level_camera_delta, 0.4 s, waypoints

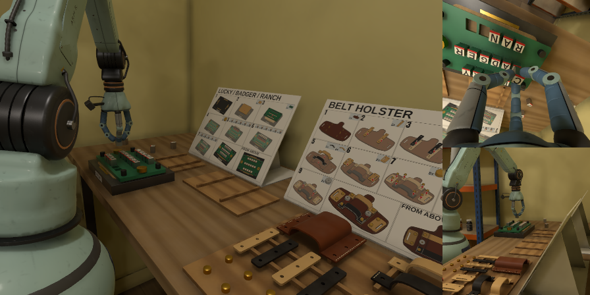R -333 224 885, 1 100 1, -47 -1 88, 14, tips 0 -12 146, 15 7 146, -15 8 146. Base. Camera 337, 1 27 96, 100 -3 0

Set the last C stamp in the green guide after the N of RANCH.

R517511419499484500486t500506497i486497494m513497494 B500500500
